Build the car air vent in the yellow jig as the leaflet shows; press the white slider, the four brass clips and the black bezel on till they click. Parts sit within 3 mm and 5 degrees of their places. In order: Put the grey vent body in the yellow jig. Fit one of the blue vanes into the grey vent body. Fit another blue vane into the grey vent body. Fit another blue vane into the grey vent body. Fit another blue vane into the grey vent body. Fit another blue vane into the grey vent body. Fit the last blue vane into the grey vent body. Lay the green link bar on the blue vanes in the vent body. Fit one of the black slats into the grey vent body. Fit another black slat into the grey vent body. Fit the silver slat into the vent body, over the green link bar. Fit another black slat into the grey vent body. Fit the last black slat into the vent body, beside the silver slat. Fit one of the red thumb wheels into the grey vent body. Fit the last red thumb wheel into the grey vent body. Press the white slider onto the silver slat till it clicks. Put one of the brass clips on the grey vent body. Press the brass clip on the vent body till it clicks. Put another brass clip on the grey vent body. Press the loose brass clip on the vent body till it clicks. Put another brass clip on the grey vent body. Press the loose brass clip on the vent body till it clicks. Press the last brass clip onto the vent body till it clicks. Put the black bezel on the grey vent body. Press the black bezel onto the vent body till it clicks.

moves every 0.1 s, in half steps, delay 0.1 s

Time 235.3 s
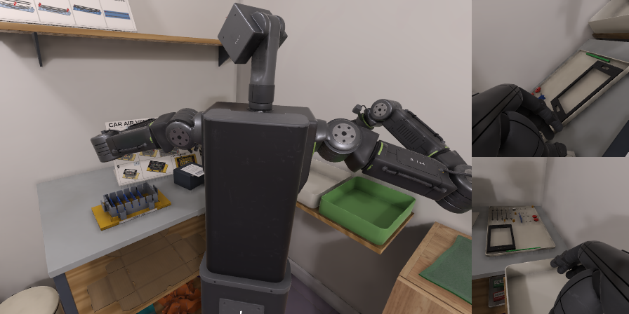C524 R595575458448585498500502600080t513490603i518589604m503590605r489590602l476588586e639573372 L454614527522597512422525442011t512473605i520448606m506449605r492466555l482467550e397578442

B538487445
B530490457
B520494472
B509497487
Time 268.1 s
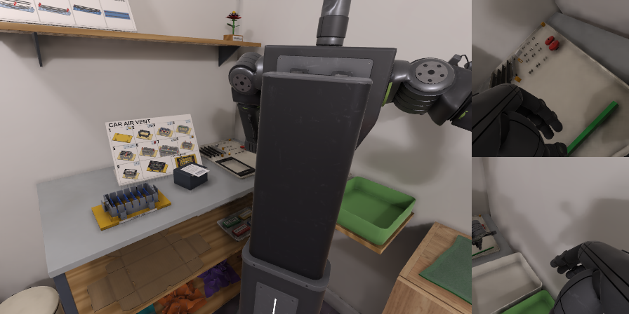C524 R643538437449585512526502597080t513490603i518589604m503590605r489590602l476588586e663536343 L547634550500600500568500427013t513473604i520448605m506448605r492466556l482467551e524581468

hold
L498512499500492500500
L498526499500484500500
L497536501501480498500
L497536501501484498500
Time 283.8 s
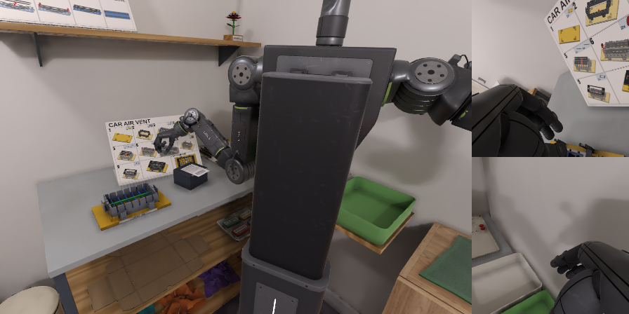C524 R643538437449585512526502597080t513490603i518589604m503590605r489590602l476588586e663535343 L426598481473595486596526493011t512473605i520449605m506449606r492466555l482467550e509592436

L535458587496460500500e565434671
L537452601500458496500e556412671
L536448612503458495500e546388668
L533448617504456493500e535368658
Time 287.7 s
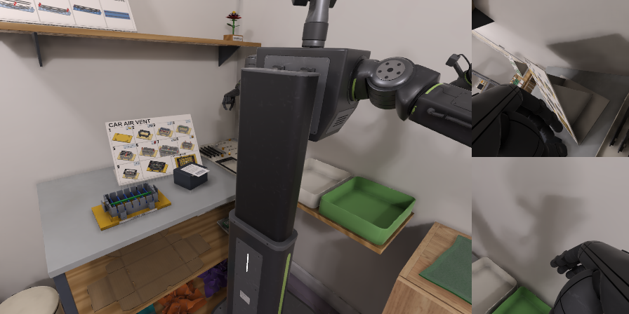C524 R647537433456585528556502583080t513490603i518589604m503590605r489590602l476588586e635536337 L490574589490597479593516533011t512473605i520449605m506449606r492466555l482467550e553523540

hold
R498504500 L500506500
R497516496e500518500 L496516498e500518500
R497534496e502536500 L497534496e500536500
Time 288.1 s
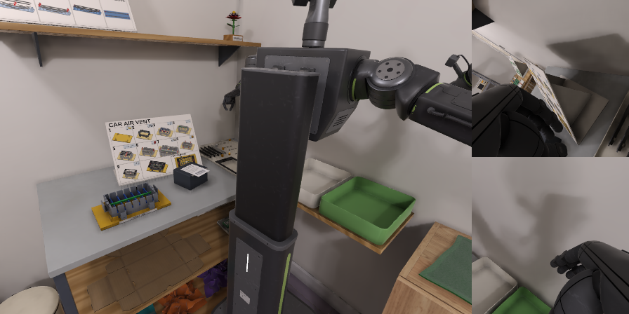C524 R647538434456585528556502583080t513490603i518589604m503590605r489590602l476588586e635536337 L491575590490597478593517533011t512473605i520449605m506449606r492466555l482467550e553523540

R498552498e502552500 L498552498e500554500
R500564500e498558500 L500564500e498562500
R500564500e496556499 L500562500e498560500
R498554498e498550500 L498554498e500552500
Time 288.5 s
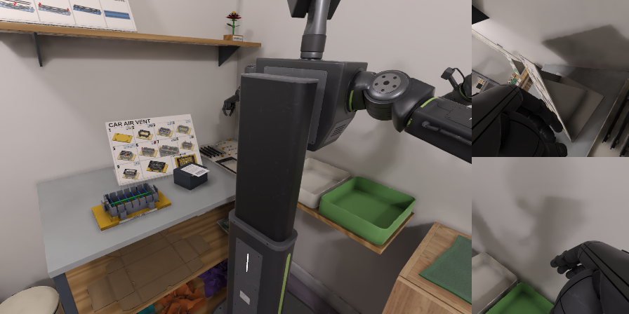C524 R647547433456585528556502583080t513490603i518589604m503590605r489590602l476588586e635543337 L490584589490597479593517533011t512473605i520449605m506449606r492466555l482467550e553531540

R496548498e500548500 L498548498e500550500
R496544498e502544500 L498544498e500546500
R498534498e508540503 L498534498e500540500
hold
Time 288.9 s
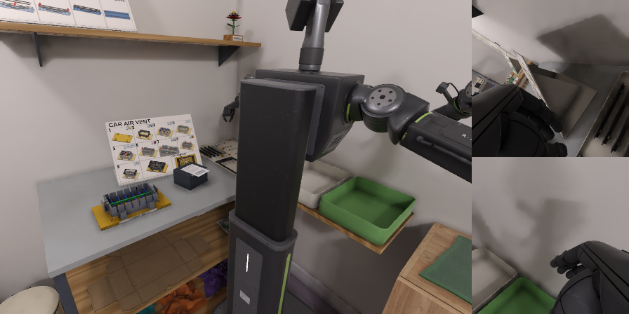C524 R647555433456585528556502583080t513490603i518589604m503590605r489590602l476588586e635552337 L490593589490597479593517533011t512473605i520449605m506449606r492466555l482467550e552540540

hold
hold
hold
L478516495511502495500
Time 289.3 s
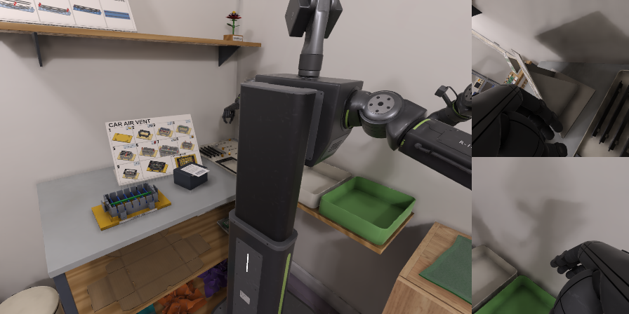C524 R647557433456585528556502583080t513490603i518589604m503590605r489590602l476588586e635555338 L490594589490597479593517533011t512473605i520449605m506449606r492466555l482467550e553542540

L457530490519504490500
L435546486530508486500
L423556484538508485500
L417564483540506487500e480496512
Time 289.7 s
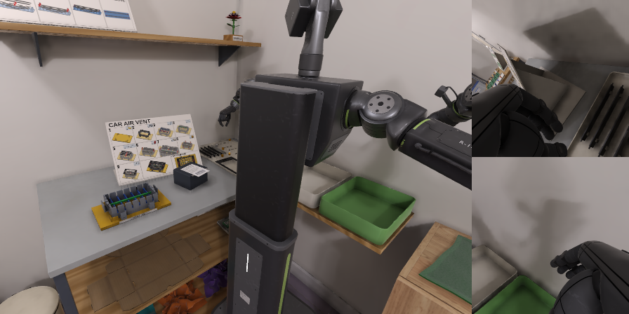C524 R647557433456585528556502583080t513490603i518589604m503590605r489590602l476588586e635555338 L484600588496599490595507532011t512473605i520449605m506449606r492466555l482467550e553543540

L417570485536500488500
L423576490523486491500
L430578495511470495500
L433582502502458498500
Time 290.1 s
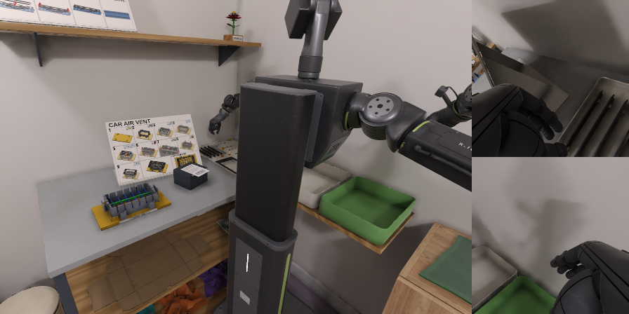C524 R648557433456585528556502583080t513490603i518589604m503590605r489590602l476588586e636556338 L469614587503600508593494537011t512473605i520449605m506449606r492466555l482467550e544546544

L437584502498454500500e398570513
L437582502498456500500
L441576501498462500500
L448562499500474500500
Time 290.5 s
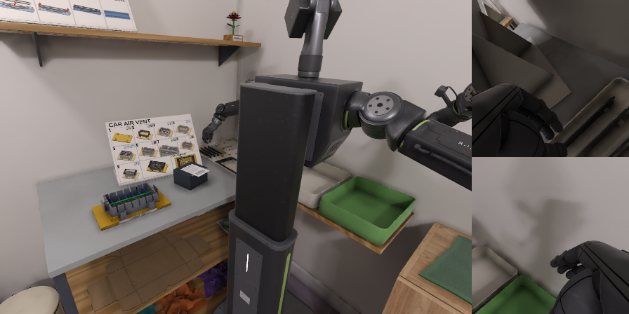C524 R647557433456585528556502583080t513490603i518589604m503590605r489590602l476588586e636556338 L460626588501600507582495558011t512473605i520449605m506449606r492466555l482467550e531555545

R498500498 L456546498
L472528496
L484512496
hold
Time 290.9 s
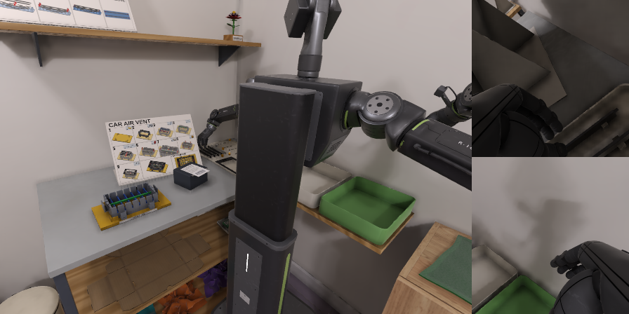C524 R647557433456585528556502583080t513490603i518589604m503590605r489590602l476588586e636555338 L453634588500600507576495564011t512473605i520449605m506449606r492466555l482467550e516563544

hold
hold
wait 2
L502500500
hold
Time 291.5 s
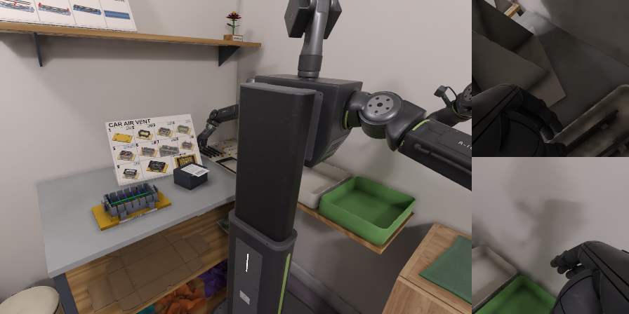C524 R647557433456585528556502583080t513490603i518589604m503590605r489590602l476588586e636555338 L453634588500600507576495564011t512473605i520449605m506449606r492466555l482467550e516563544

hold
L500498498
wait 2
L500514498
L502530498
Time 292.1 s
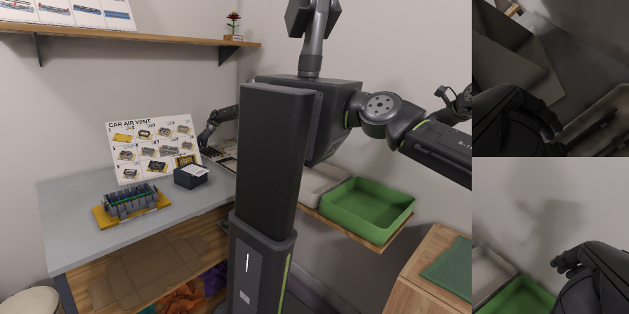C524 R647557433456585528556502583080t513490603i518589604m503590605r489590602l476588586e636555338 L453634588500600507576495564011t512473605i520449605m506449606r492466555l482467550e516563544

L500540500
L500538500
L498524498
hold
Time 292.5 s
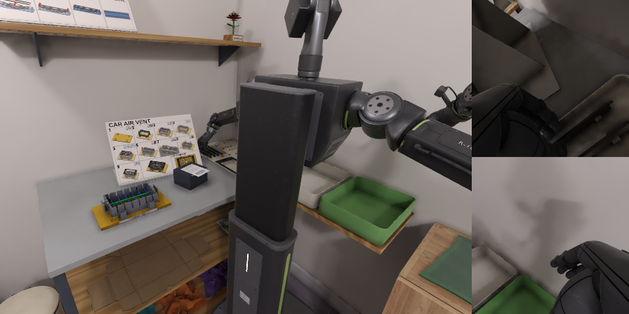C524 R647557433456585528556502583080t513490603i518589604m503590605r489590602l476588586e636556338 L454640588500600507576495564011t512473605i520449605m506449606r492466555l482467550e512566542

L500502498
hold
Lt500494500i500505500m500506500
hold
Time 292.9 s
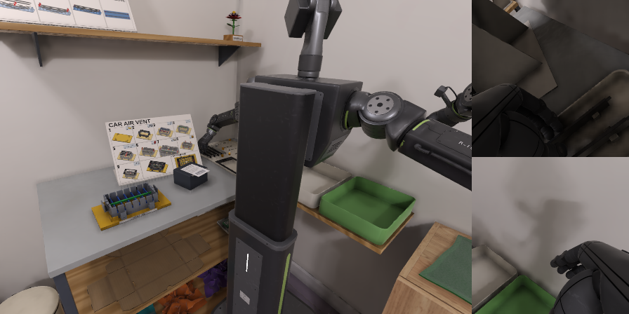C524 R647557433456585528556502583080t513490603i518589604m503590605r489590602l476588586e636555338 L454642588500600507576495564009t512472605i520450606m506450606r492466555l482467550e511567542

Lt500493500i500506500m500507500
Lt500495499i500505500m500504499
Lt501494498i499502499m499503498r500500499
Lt501490496i498504498m499505497r500500498l501500498
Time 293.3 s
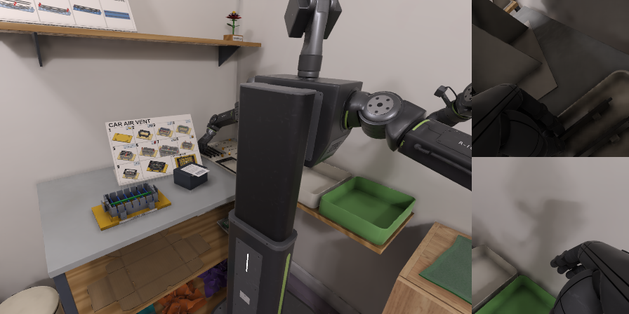C524 R647557433456585528556502583080t513490603i518589604m503590605r489590602l476588586e636555338 L453642588500600507576495564001t512467605i521454606m506454607r492466555l482467550e511567542

Lr500500497
Lt501491497i499506498m500507497
Lr500500498l501500498
Lr500500498
L500496498t501492497i499505498m499506497r500500498l500500498
L500480498t501493498i499504498m499505498r500500498l500500498
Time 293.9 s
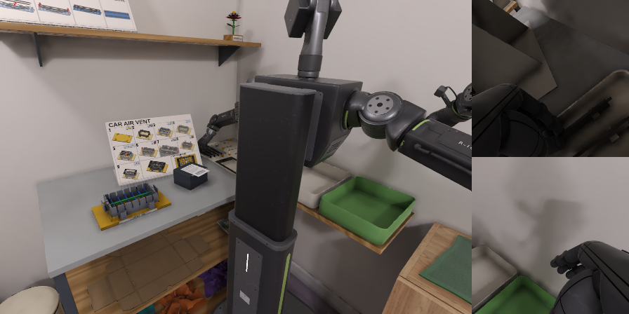C524 R647557433456585528556502583080t513490603i518589604m503590605r489590602l476588586e636555338 L454642588500600507576495564000t512466605i520455606m506454606r492467552l483467547e511567542

L500462500t500495498e525472511
L500452500t500495499i499503499m499504498r499499499l500499499
L498452498t500495499l500499500
L501466496t501495499i500502500m500503499r499499501l500499501
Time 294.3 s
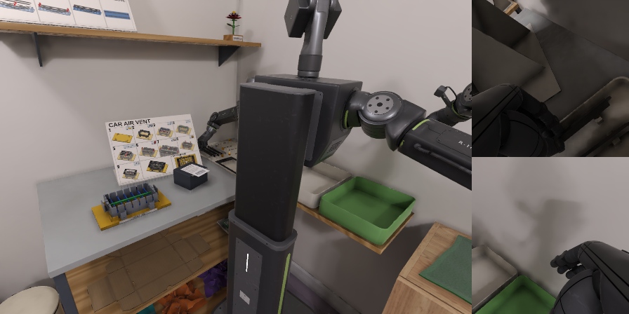C524 R647557433456585528556502583080t513490603i518589604m503590605r489590602l476588586e636555338 L454637588500600508577495564000t512467605i520455605m506455606r492467550l482467545e515564544

Ll500500502
L498494498t501496498r500500502
hold
Lt500496499
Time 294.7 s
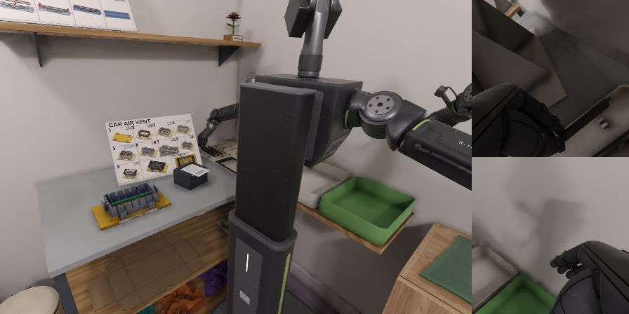C524 R647557433456585528556502583080t513490603i518589604m503590605r489590602l476588586e636555338 L454633588500600508577495564000t513467605i520454606m506455606r491466551l482466546e517562545

Lm499502499r500500501l500500501
L505488491t500496499
L515472480
L527456463501506496500
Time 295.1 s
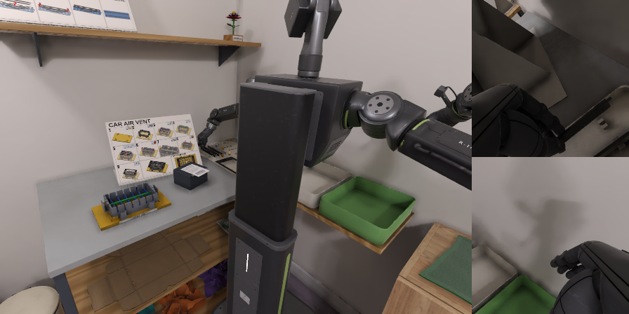C524 R647557433456585528556502583080t513490603i518589604m503590605r489590602l476588586e636555338 L454633588500600507576495564000t512467605i520455606m505455606r491466553l482466547e517561545

L541448447502516488500e594438508
L551444432502526482500e600416505
L558444423503534476500e593398500
L561444419503536474500e573390497
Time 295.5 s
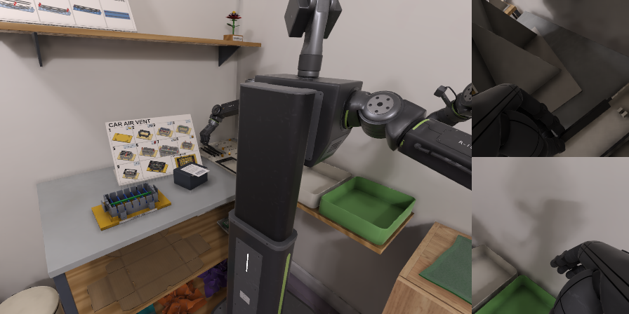C524 R647557433456585528556502583080t513490603i518589604m503590605r489590602l476588586e636555338 L460625581506599509581490558000t512467605i520455606m505455606r491466553l482466548e532552546

L559446421503538474500e551384492
L552450428503538474500
L544452437504538472500
L535456448506538470500
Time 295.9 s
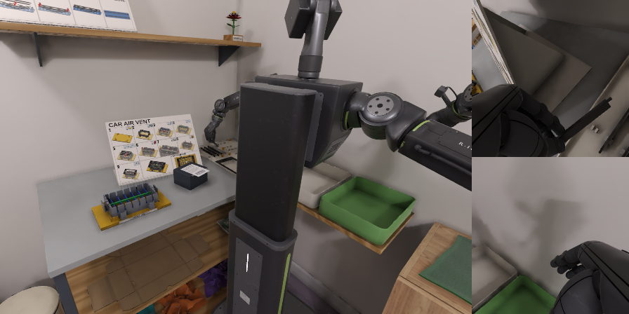C524 R647557433456585528556502583080t513490603i518589604m503590605r489590602l476588586e636556338 L470616568523597509589476539000t512467605i520455606m505455606r491466553l482466548e542533545

L524460457508538471500
L514464466510536471500
L507466475510536471500
L500466482510536469500
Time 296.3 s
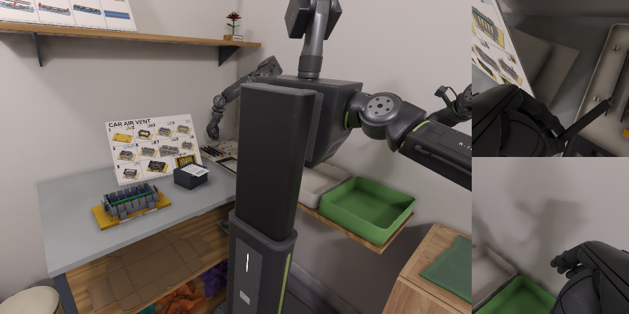C524 R647557433456585528556502583080t513490603i518589604m503590605r489590602l476588586e636556338 L476609560540591506590460518000t512467605i520455606m505455606r491466553l482466548e537515544

L498468486510536469500
L495470489512534471500
L495472489509530475500
L497478492508524481500
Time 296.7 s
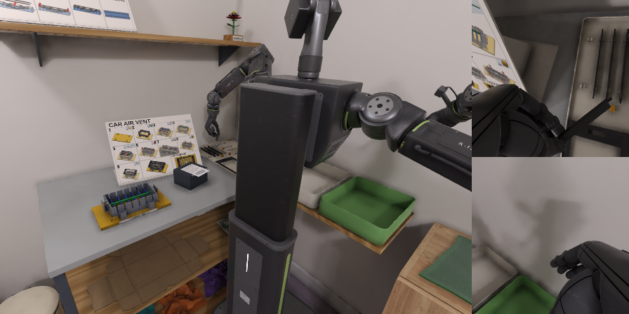C524 R647557433456585528556502583080t513490603i518589604m503590605r489590602l476588586e636556338 L477603558556583501583444497000t512467605i520455606m505455606r491466553l482466548e526505542

hold
hold
L498498498
hold
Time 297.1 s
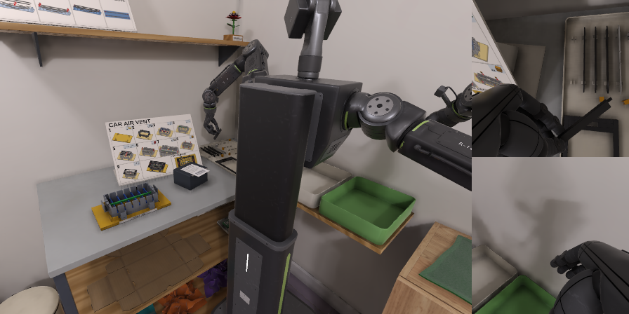C524 R647557433456585528556502583080t513490603i518589604m503590605r489590602l476588586e636556338 L477600557563578498577438486000t512467605i520455606m505455606r491466553l482466548e520502541

hold
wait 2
B497499504
B487495518
B474489536
